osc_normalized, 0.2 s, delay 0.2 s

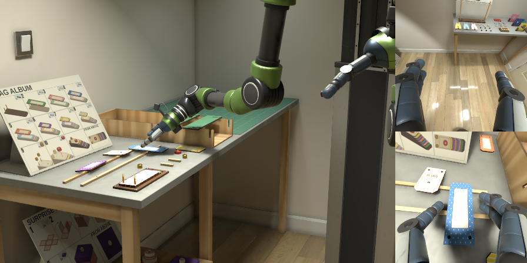R 226 -720 45, 39 -66 -65, -79 -60 14, 67, tips 0 -42 146, 12 41 147, -12 42 146. L 489 418 395, 76 31 -57, 38 -92 1, 126, tips 0 75 145, 12 -74 147, -12 -74 147. Base. Camera 1221 942 547, -57 -78 -24, -81 59 0

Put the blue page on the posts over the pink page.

[0.010, -0.016, -0.050, 0.000, 0.000, 0.000, -0.06, 0.000, 0.000, 0.000, 0.000, 0.000, 0.000, 0.000, 0.000, 0.000, 0.000, 0.000, 0.000, 0.000, 0.000, 0.000, -1.00, 0.000, 0.000, 0.000, 0.000, 0.000, 0.000, 0.000, 0.000, 0.000, 0.000, 0.000, 0.000]
